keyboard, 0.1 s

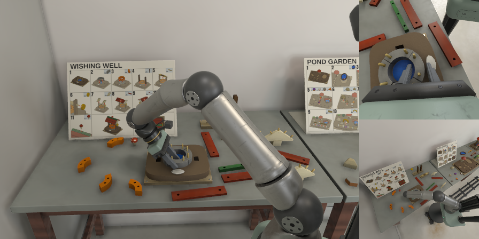R -22 655 859, 60 79 -10, -16 0 -99, 38. Camera 1611, 0 48 88, 100 1 0

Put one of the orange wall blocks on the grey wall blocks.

> r7
